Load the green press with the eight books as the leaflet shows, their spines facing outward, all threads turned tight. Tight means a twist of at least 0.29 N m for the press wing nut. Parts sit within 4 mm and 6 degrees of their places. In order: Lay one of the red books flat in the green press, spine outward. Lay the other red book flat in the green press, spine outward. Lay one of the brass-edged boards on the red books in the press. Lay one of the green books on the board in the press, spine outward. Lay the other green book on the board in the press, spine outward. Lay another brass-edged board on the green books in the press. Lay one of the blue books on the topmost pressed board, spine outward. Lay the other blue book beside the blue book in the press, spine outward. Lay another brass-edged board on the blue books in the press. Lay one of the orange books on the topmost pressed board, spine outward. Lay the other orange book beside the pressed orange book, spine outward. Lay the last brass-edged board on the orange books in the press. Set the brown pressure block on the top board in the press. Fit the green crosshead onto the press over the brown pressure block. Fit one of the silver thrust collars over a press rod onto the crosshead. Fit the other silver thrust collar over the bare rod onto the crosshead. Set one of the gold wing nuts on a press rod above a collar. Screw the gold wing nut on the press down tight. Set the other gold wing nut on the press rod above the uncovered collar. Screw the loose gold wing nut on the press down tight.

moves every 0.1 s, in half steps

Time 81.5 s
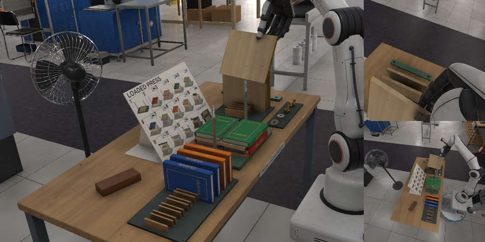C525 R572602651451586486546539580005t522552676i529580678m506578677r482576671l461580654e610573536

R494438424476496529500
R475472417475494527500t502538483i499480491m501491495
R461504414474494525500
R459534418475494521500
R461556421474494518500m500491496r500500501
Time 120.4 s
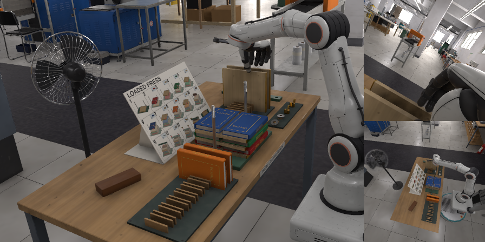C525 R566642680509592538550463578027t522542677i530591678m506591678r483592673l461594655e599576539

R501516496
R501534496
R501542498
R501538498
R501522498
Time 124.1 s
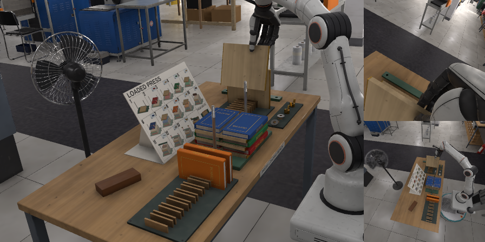C525 R568618673473596498546515587005t522551677i530578678m506577677r482575672l461581654e604578547

R510410433477488531500
R507420426476488529500t503540482m500494498
R502434420474488528500
R498448412471490526500
R491470404469492522500
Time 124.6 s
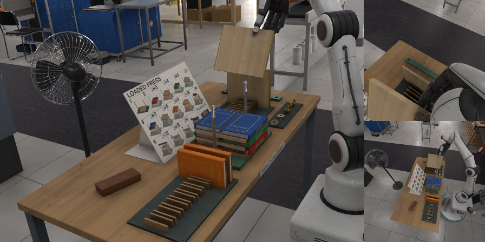C525 R568598652451583474529544585005t522551677i530579678m505577677r482575672l461581654e609577545

R485496399467494521500
R478526402467496518500
R475552409468498516500
R475570419469498515500
R475580429469500512500
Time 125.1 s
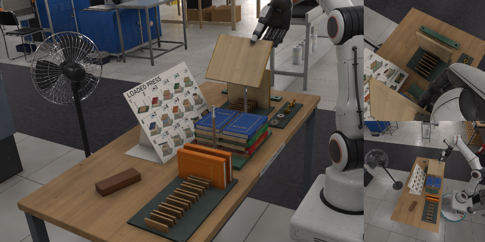C525 R561605626439564453517569571005t522551677i530579678m505577677r483575672l461581654e612572532

R478590439469502512500
R479598447470504510500
R485602457473504510500
R488604466477504508500
R494594478484504505500
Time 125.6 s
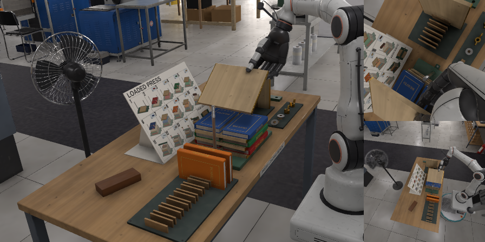C525 R555630612432544441511585551005t522551677i530579678m505577677r483575672l461581654e613571527

R498576489492502501500
R502544494t502540482i498477490r500498499
R501518496
hold
hold
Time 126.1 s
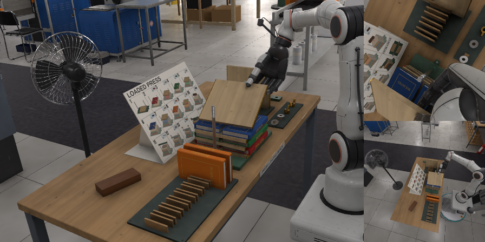C525 R554641611432542440511587548005t521551677i528579678m505577677r482574671l461581654e613571528

hold
R504512501495504504500
R508526503492506504500
R512534507495506504500m501494497r500499500
R511536508499506502500
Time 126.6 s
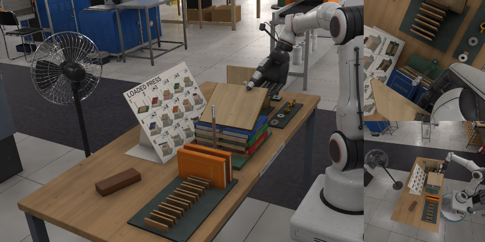C525 R555645612429539441511589545005t521551677i528579678m505577677r482574671l461581654e613572530

R510540513504504498500
R511542516509500494500
R510546513510500493500
R510548510510502493500t502537484i500474489r501497499
R507544508512502494500
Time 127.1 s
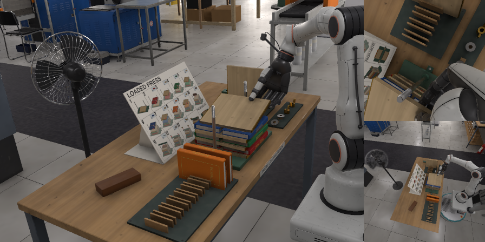C525 R558658616430545444515585550005t522555675i528583679m506580678r482576672l461581654e613572533

R505540504512500494500t501534485i500470487m501490495
R503534502509500494500
R502528501509502494500t499532486r501495498
R502516501t498531486i500470488
hold
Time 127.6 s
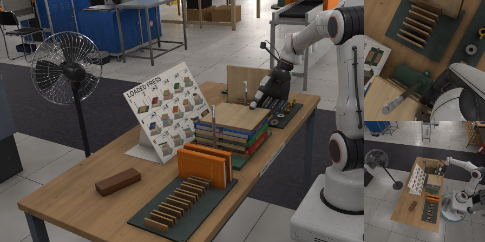C525 R559667617432549446517582554006t524557675i528587680m506581679r483577673l461581654e613573533

hold
hold
R500500497502500497500t498516494i500484495m500494497r500497499
R500500497501500498500t500500501i500499500m500499500r500499500
Rt500499500i500501500m500501500r500501500l500501500
R498500496504502498500t500498500i500501500m500501500r500502500l500502500
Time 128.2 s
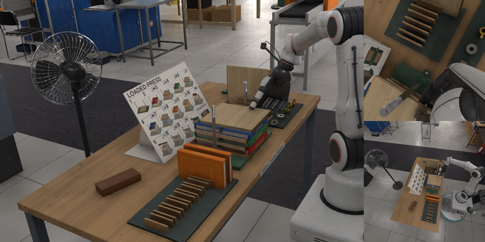C525 R559667617431548446516583553010t524555676i528589681m506582679r482577674l461581654e613573534

Rt499499499i500501499m500502499r500503499l500503500
R498502496501500498500t499498499i500502499m500503499r500503500l500503500
R498502496t498492500i500504498m500506499r500510500l500508500
R501500498t497490502i501501499r500509500
R509498512t497490502i501498499m500503500l500506500
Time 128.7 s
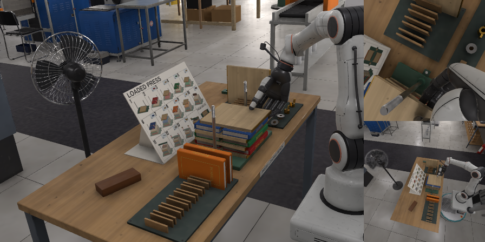C525 R559668616431549446517583554022t523547675i528593679m506588678r482587673l461589654e613573533

R517496525t499497501i501496499
R515494523496494495500t500501500
R509490514494488488500
R501486506491482481500
R498482503489478477500
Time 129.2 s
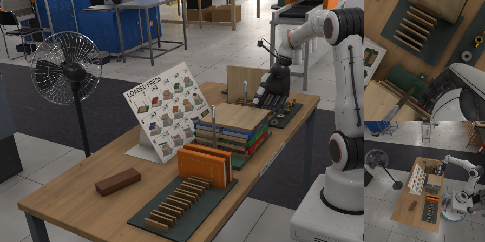C525 R562666621440552440520583552023t522545676i529589678m506589678r482589673l461592654e611575541

R496482502491478476500
R496484499489478477500
R492488494492484484500
R488494489494490491500
R486496482497494498500
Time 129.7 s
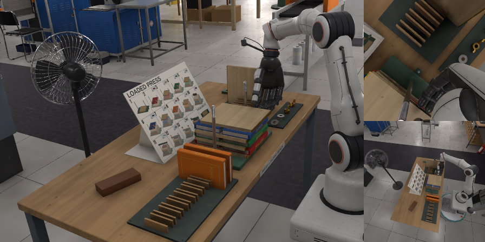C525 R562663620460556428527583550023t522545676i529589678m506589678r482589673l461592654e606578548

R481498481
R480498480
R480498480i500499500
R487498488
R496500495500500500500i501499500
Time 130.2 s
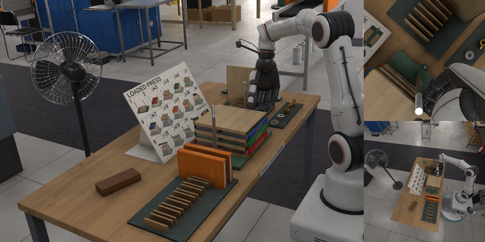C525 R557663615461556427526583549023t522545676i529589678m506589678r482589673l461592654e605578546

Ri501499500
hold
R501496498t500497500i500503500m500503500r500503500l500504501
R510482503t500491500i500510500m500509500r500509500l500509501
R522466504t500486500i500516500m500514500r500513500l500514500
R521450488505494496500t500483500i500517500m500516500r500513500l500516500
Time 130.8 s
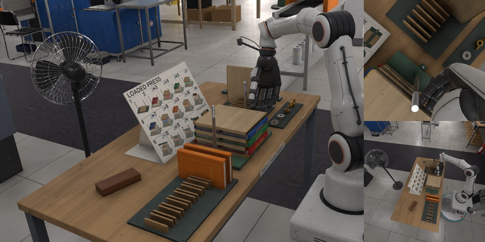C525 R558660616461556427527583549034t522539676i530595678m506595678r482595673l461598655e606577545

R509444464510488493500t500482500i499516500m500517500r500515500l500515500
R496450442514480488500t500482500i499516500m500517500r500516500l500513500
R491458428518474486500t500482500i500517500m500517500r500518500l500514500
R486462425519472484500t500482500i500517500m500517500r500520500l500514499
R483464425520472483500t500482500i500517500m500517500r500520500l500513497
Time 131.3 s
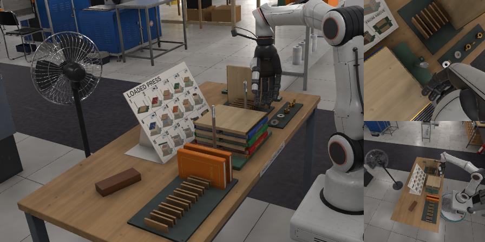C525 R560648602480570431525572565095t521508677i530625678m506625678r482624673l461626655e609571527

R477464426517472483500t500482500i500517500m500517500r500518499l500515494
R475462427517472483500t500484499i500515499m500517499r500517499l500511495
R469464430519474484500t500484496i500516496m500517497r500517497l499516492
R464464431518474486500t500483493i500516493m500517494r500517494l499518489
R459466435516474485500t500482492i500515492m500515492r500516492l500517489
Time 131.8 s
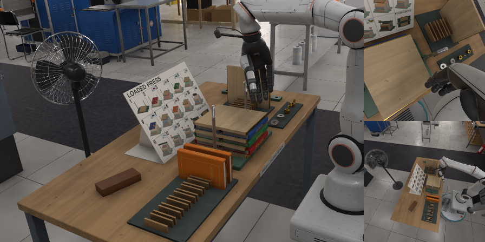C525 R554639583508583445516554583136t522481673i530652675m505653675r482653670l461647646e615570511

R453468436517474483500t499482490i500517489m500516489r500516489l500516488
R448474439516474485500t499483490i500517487m500518486r500516487l498517486
R445476440515472483500t498488490i500513489m500512490
R443480443515472483500t501494493m500508494r500508494
R440486446513474485500i500503497l498506494
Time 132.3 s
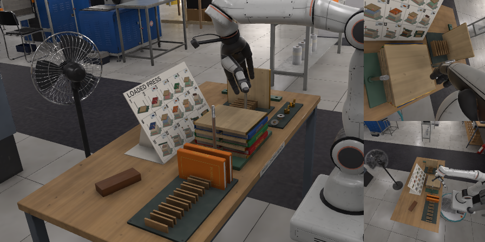C525 R541632568534588467501535594136t520457658i530674658m505674659r482675654l459668629e615570510

R438492446513476485500
R436496448516474485500
R436504448516474485500
R438510449515474483500
R440516450515474483500
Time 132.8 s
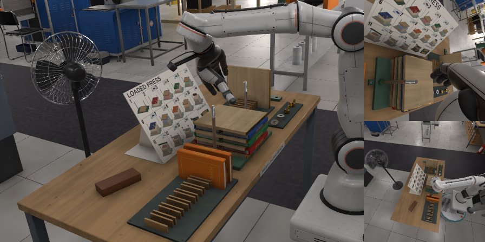C525 R524631555552585493482519596136t522457657i530675657m505676659r482677653l458672625e604570512

R441524452515474483500
R443530453515474483500
R448536456516474485500
R453542456516474485500
R456550455516474485500
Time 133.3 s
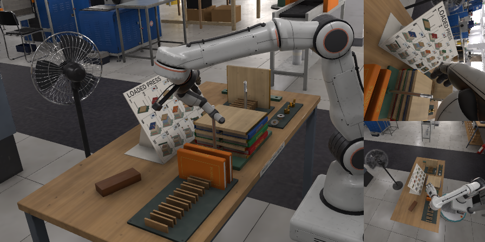C525 R511637545562576519462509592136t522457657i530675657m505676659r482677653l458672625e589574508

R461554459516474485500
R467558461516474485500
R475560464516474485500
R479564465516474485500
R483566465516474485500
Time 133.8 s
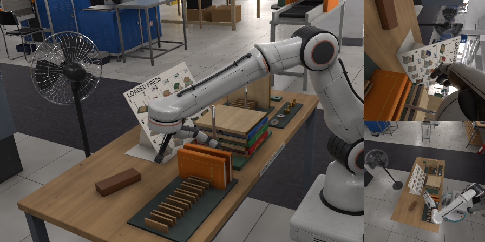C525 R500653534565558549439501579136t522457657i530675657m505676659r482677653l458672625e578579501

R488568466516474485500
R494570468516474485500
R499572472518474486500
R503570475517474487500
R505566479515474486500
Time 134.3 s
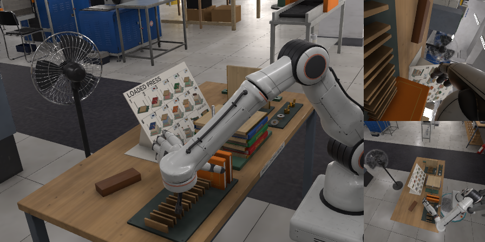C525 R498671527556538573421499561136t522457657i530675657m505676659r482677653l458672625e570584492

R512554491511480488500
R513536502506488495500
R511518506501494498500
hold
hold
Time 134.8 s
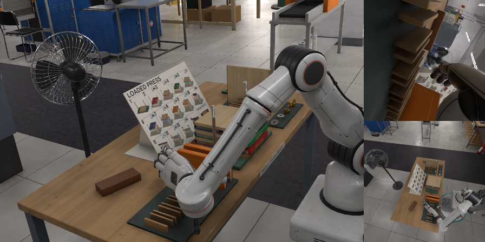C525 R499680526550529582415500552136t522457657i530675657m505676659r482677653l458672625e568586489

hold
hold
R502500501500500500500
R503500502
hold
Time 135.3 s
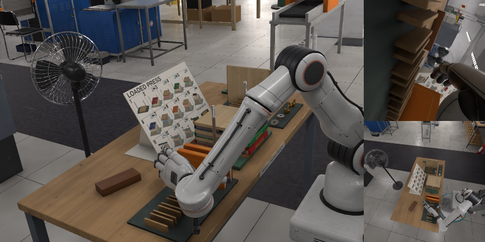C525 R499680526550530581415500552136t522457657i530675657m505676659r482677653l458672625e568586489

hold
R502498501
hold
R504498505
R511504518
R519510534500502500500
R525512541
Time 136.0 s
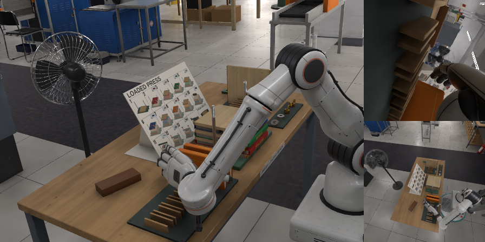C525 R502681531551530581415500553136t522457657i530675657m505676659r482677653l458672625e568586490

R520508537
R513504522
hold
hold
hold
Rt500500502i500497503m500496503r500496503l501496504
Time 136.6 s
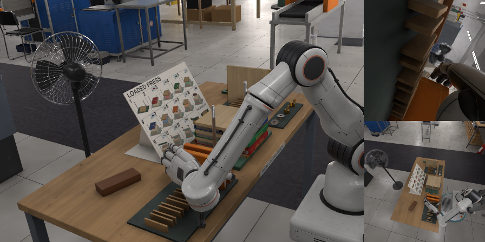C525 R504682535550530581415500553136t522458657i530675657m505676659r482677653l458672625e569585492

Rt500509507i500492508m500491508r500491508l502491509
Rt500512509i500488511m500487511r500487510l502489511
Ri500487510m500488510r500487510l501489509
Rt500504503i500494504m500497501l500494505
R504500501500502500500t499504502i500493501m500498498r500498501
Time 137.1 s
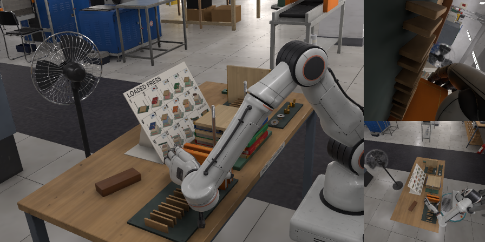C525 R504682535550530581415500553136t522466665i530664668m505664669r482663665l461655640e569585492

Rt499515506i500489503m501496498r501496501
Rt500526510i500483505m501492501r501495502
Rm500492502r501496501
R503500502t500529509i500478509m500487506r500495502l500498501
R503500502t500532508i500478509m500486506l500496503
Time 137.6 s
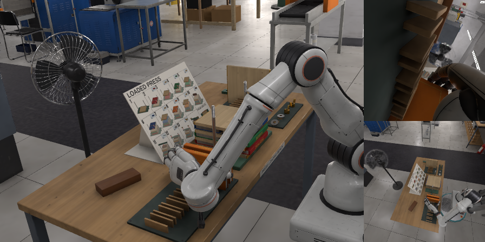C525 R504682535551530581415500553136t522470668i530662668m505662669r482662665l461653642e569585492

Rt500533508i500477509r500496501
Rr501496501l499500500
hold
hold
R505496504
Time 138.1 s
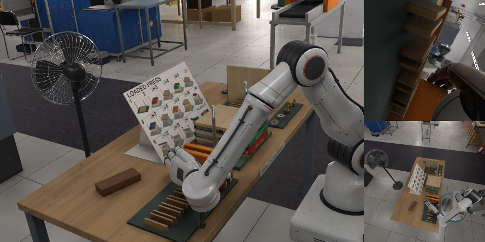C525 R503682535550530582415500552136t522471668i530662669m506662670r482662665l460652643e570584492

R506478505
R506454505
R505428504496500499500t495532507
R502416504490498497500
R502412504481492496500
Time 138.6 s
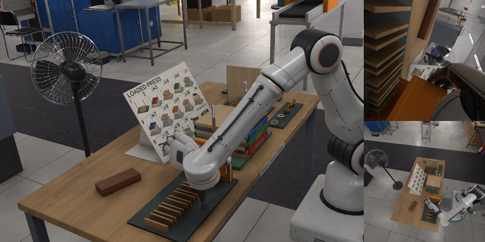C525 R504667535548534581413505550136t525472668i530662669m506662670r483662665l460652643e579579496

R502410504473488493500
R502408504470486493500t494531507m500486503
R500410507470484493500
R497410510469484495500
R498410513469484495500
